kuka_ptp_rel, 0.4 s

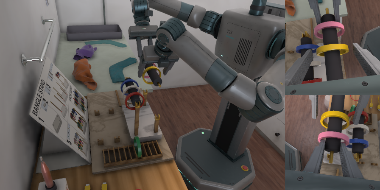R joints 114 51 -103 116 -68 53 -11, 579 -123 273, 19 57 -80, 95 -32 0, 35. L joints 82 19 -57 87 -77 93 -38, 605 -40 272, -18 -54 -82, -95 31 0, 98. Torso joints 656. Base. Camera 1072 590 682, -46 -69 -56, -85 53 4

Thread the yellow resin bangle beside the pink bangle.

R: GRIP(0.0)
L: PTP_REL {A1 1.71, A2 5.24, A3 1.61, A4 6.84, A5 -1.06, A6 -2.67, A7 13.69}
